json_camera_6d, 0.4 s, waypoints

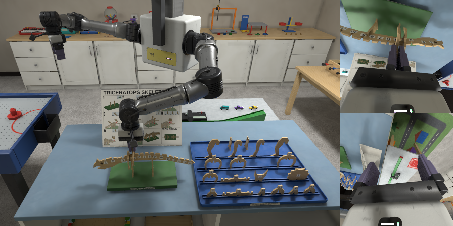R -581 -309 1220, 0 85 53, -53 -45 72, 94. L -153 139 959, 0 85 53, -100 3 -5, 5. Base. Camera 813, 0 -84 -53
{"right": {"position": [-0.581, -0.309, 1.220], "rotation": [-0.849, 0.279, -0.449, -0.528, -0.453, 0.718], "gripper": 0.094}, "left": {"position": [-0.153, 0.139, 0.959], "rotation": [0.060, 0.530, -0.846, -0.998, 0.031, -0.051], "gripper": 0.005}, "base": [0.000, 0.000, 0.000]}

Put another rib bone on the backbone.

{"right": {"position": [-0.581, -0.309, 1.221], "rotation": [-0.849, 0.279, -0.449, -0.528, -0.454, 0.718], "gripper": 0.094}, "left": {"position": [-0.153, 0.148, 0.965], "rotation": [0.059, 0.529, -0.847, -0.998, 0.030, -0.051], "gripper": 0.000}, "base": [0.000, 0.000, 0.000]}
